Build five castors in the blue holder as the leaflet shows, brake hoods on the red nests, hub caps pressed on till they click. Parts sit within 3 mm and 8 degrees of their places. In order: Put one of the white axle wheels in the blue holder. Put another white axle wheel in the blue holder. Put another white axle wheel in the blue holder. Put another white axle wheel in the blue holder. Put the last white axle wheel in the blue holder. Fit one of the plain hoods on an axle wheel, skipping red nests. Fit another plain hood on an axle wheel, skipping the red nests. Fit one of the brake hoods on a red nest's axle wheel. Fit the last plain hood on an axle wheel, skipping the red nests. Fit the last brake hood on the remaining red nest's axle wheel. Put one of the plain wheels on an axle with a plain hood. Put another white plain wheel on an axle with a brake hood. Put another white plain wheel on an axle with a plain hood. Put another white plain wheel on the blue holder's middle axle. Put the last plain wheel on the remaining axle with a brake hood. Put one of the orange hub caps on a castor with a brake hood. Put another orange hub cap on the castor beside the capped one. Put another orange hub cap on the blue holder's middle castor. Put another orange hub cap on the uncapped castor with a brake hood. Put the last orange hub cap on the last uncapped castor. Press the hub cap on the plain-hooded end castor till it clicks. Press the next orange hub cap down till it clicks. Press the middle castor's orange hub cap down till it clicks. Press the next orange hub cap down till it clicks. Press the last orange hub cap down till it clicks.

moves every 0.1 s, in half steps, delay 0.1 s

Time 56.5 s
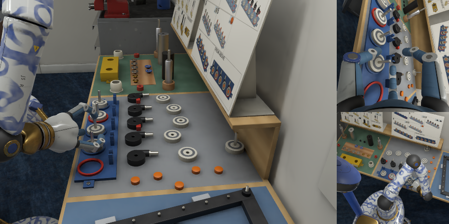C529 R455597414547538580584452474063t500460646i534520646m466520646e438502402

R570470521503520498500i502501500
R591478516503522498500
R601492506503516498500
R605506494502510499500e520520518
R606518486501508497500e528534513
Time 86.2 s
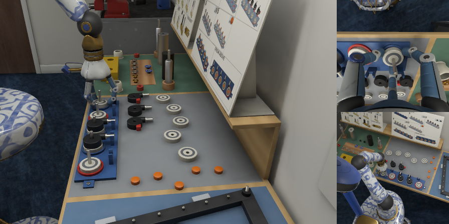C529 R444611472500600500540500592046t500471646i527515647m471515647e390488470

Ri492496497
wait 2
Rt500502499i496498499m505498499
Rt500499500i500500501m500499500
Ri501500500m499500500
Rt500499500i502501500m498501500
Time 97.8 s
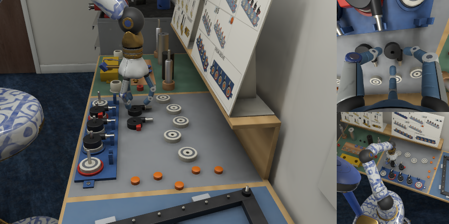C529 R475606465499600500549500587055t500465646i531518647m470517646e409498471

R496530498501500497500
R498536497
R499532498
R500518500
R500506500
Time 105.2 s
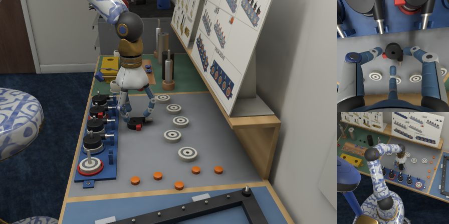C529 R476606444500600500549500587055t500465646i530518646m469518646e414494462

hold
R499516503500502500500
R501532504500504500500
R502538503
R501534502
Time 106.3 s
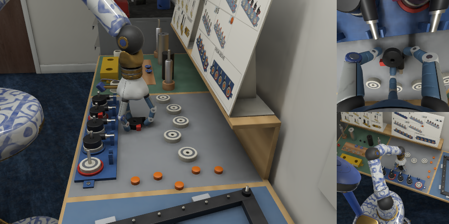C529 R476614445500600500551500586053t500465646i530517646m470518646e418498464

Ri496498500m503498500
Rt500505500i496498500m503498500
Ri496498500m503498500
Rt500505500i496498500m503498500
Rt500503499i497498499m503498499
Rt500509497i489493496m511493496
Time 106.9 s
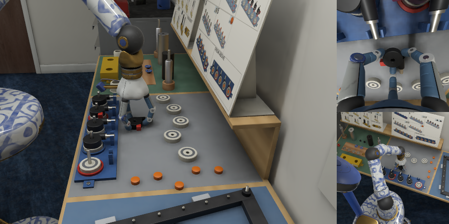C529 R476614445500600500551500586043t500471647i525515647m473516647e418498464

Rt500515494i482489491m519489492
Rt500516493i480488490m520488490
R499492496m519488491
R497478492
R491464477
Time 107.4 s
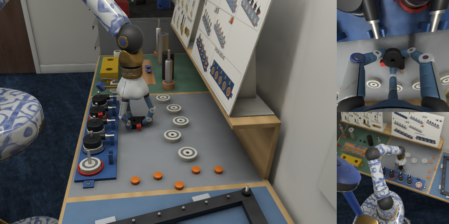C529 R476612444500600500551500586040t500473646i524514646m475515646e417497464

R483456454
R473452429
R466454414
R460458406
R454466403499498503500e483460444
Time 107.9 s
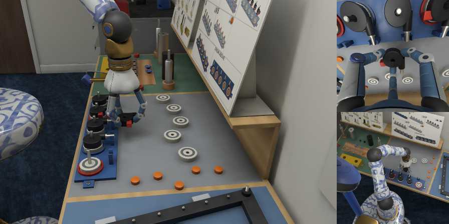C529 R469600425501600500550499586040t500473646i524514646m475515646e412487453

R450470401
R453472402498498501500
R453478406
R455492409
R463504424
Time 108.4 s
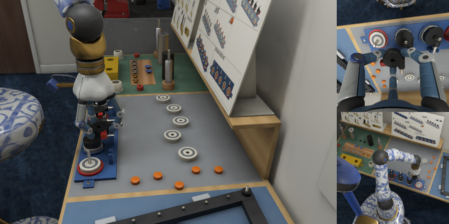C529 R457595400501600501549499587040t500473646i524514646m475515646e409479439

R475510445
R487508470
R494504487
hold
hold
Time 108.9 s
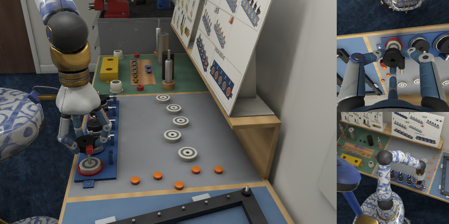C529 R454596392500600500549500587040t500473646i524514646m475515646e411480436

hold
R504506502500504500500
R505512504500506500500
R505518504
R501524502500502500500
R500534500
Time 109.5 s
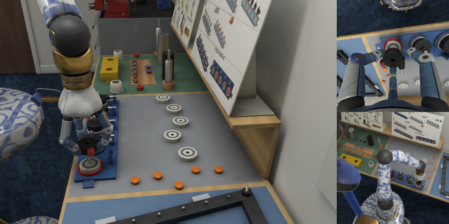C529 R454600393500600500552500586040t500473646i524514646m475515646e414482436

R499542498
R500540500
R498530501
R498514501
R500504500
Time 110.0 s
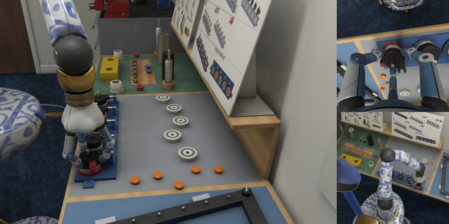C529 R454609393500600500552500585040t500473646i524514646m475515646e420485435

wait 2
Rt500508497i490495496m509494496
Rt500501500i499500500m501500500
R500500500t500499500i501500500m499500500
Rt500498500i501501500m499501500
Rt500498500i501501500m499501500
Rt500498500i502501500m498501500
Rt500493500i506503500m494503500
Ri506503500
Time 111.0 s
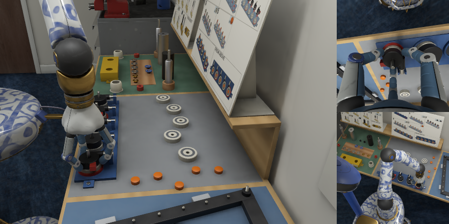C529 R454609393500600500552500586049t500468646i528516646m471517646e421486435

Rm496501500
hold
hold
Rt500499500
R500492500
R500476500
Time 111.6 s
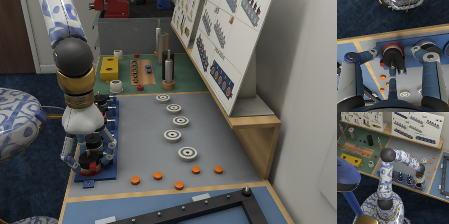C529 R454608393500600500552500585059t500463646i532519646m467518646e420485435

R507468500
R523470501
R549476501
R575482504500498500500
R594488506500496500500e541534504
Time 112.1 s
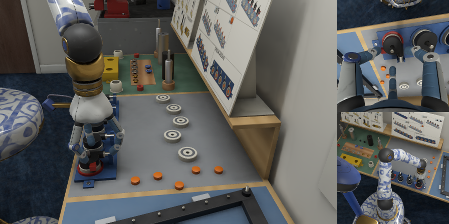C529 R464601394500600500551500586059t500462646i532519646m467518646e421486438

R605492509500496500500
R606500513502496499500
R605510523502494499500
R602518530501492497500
R600522534501488497500
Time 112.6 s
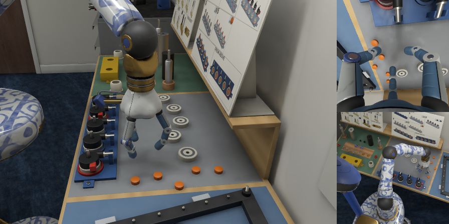C529 R491602399499600500547501588059t500462646i532519646m467518646e434500440

R597522536501488497500
R592522532501488497500
R577518525501492497500
R554514516
R530508509
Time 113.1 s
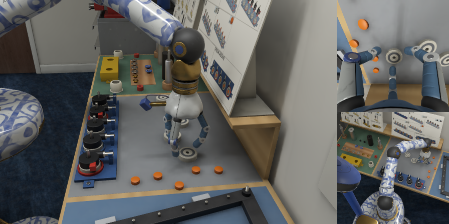C529 R513607406499600500540501592059t500462646i532519646m467518646e445515439

R512504504
hold
hold
hold
R500512500
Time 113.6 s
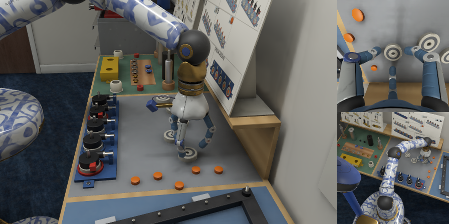C529 R514607407500600500540500592059t500462646i532519646m467518646e445516438

R501526502
R501532502
R500526500
R499516498
hold
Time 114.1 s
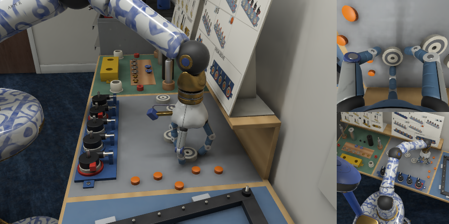C529 R514614407500600500540500592059t500462646i532519646m467518646e447520439

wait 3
Rt500502500i498499500m502499500
Rt500504500i496498500m504498500
Rt500504500
Rt500504500i496498500m504498500
Rt500504500i496498500m504498500
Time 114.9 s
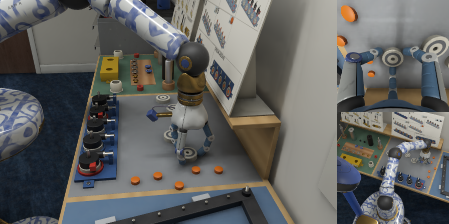C529 R514614407500600500540500592050t500467646i528517646m471516646e447520439

Rt500504500i496498500
Rt500501500i496498500m500500501
Rt500505499i494496498m507496498
Rt500511496i486492494m515492494
Rt500516494i480488491m521488490
R500498500t500516494m520489491
R497488499
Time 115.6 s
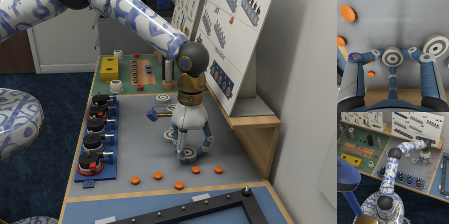C529 R514614407500600500540500592044t500470646i525515646m474515646e447519439

R488476501m519489492
R466470504e477456509
R443468505
R421466508
R409464508
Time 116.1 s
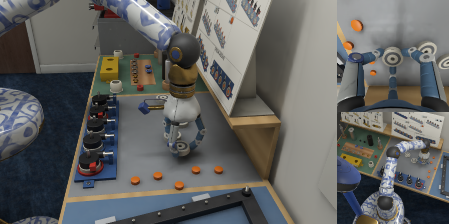C529 R506607408501600500540500592044t500470646i525514646m474515646e439507442

R403464510
R402464509
R400464510
R401466511i481490492m518488492
R401470511e422440495
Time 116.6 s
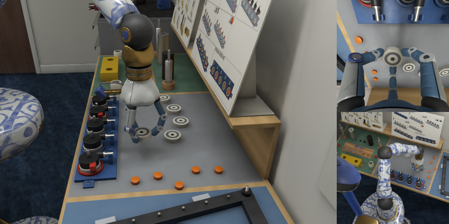C529 R480598410501600500540499592044t500470646i525514646m474515646e420489446

R401476511
R406488511
R416502511
R438510508
R460510505
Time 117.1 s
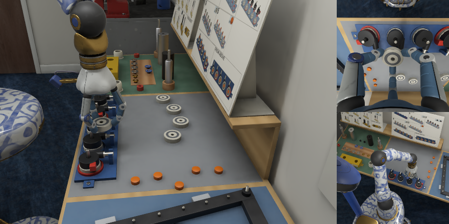C529 R456595413501600500540499592044t500470646i525515646m474515646e403477442

R481506503
hold
hold
hold
R499508498
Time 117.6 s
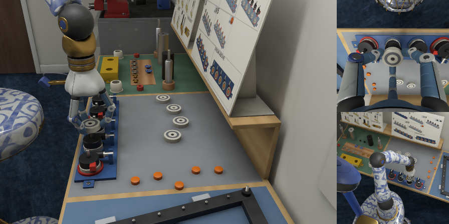C529 R452596413500600500540500592044t500470646i525515646m474515646e402477442

R499516498
R502522499
R502524499
R500526500
R500526500
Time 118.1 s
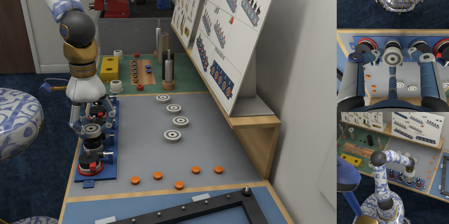C529 R452601413500600500540500592044t500470646i525515646m474515646e407480443

R498516501
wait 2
R500502500
Rt500511496i486491494m514491494
Rt500504499i495497499m505497499
Rt500499500i500501500m499500500
Rt500499500i501501500m499501500
Rt500498500i501501500m499501500
